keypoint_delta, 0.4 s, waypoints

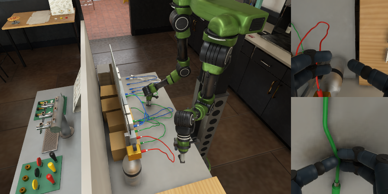R 13 1225 1277, 0 100 0, -23 0 -97, 0, tips 0 -11 129, 12 6 131, -12 6 131. L 157 878 544, -5 99 16, 6 16 -98, 23, tips 0 21 130, 12 -19 131, -12 -19 130. Base. Camera 1229, -1 66 75, 100 2 0

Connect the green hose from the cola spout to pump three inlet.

R500500500506500522495500478t500490500i500515499m500514499 L500500500500499504500501495t500500500i500500500m500500500 B500500500
